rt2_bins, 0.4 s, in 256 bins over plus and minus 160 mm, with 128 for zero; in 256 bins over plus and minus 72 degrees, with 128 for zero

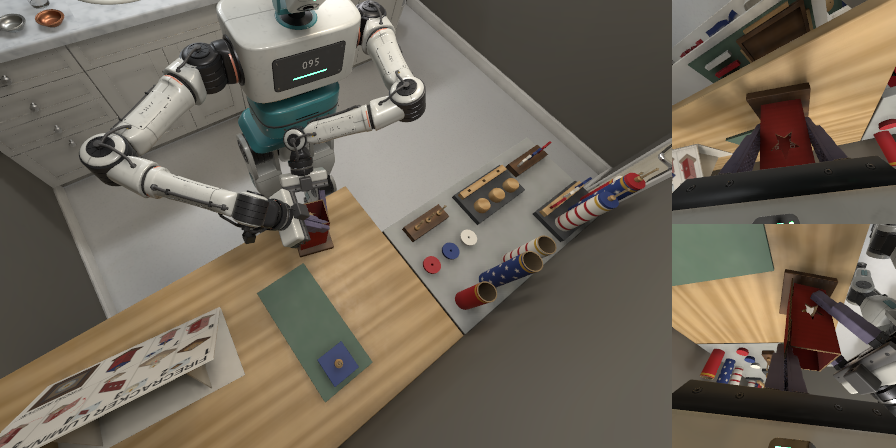R 483 -132 1011, 11 63 -77, -98 18 1, 2. L 432 -137 920, 67 -16 -72, 23 97 0, 73. Base. Camera 750 -334 1762, -31 29 -91, 49 86 10

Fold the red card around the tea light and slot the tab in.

0 126 129 128 128 128 119 254 133 129 128 128 128 128 115 128 128 128
